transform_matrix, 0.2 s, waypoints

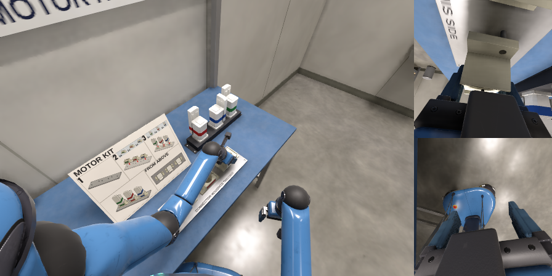R 369 -204 69, 0 0 -100, 0 -100 0, 94. L 638 6 63, 49 -31 -81, 54 84 0, 62. Base. Camera 106 15 835, 63 12 -77, 19 -98 0
right matrix: 1.000 0.002 0.000 0.369 0.002 -1.000 0.003 -0.204 0.000 -0.003 -1.000 0.069; gripper: 0.094
left matrix: -0.686 0.536 0.493 0.638 0.434 0.844 -0.314 0.006 -0.584 -0.001 -0.812 0.063; gripper: 0.062
base: 0.000 0.000 0.000

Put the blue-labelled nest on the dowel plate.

right matrix: 1.000 0.000 0.000 0.369 0.000 -1.000 0.000 -0.204 0.000 0.000 -1.000 0.070
left matrix: -0.686 0.536 0.493 0.637 0.434 0.844 -0.314 0.005 -0.584 -0.001 -0.812 0.056; gripper: 0.037
base: 0.000 0.000 -0.001
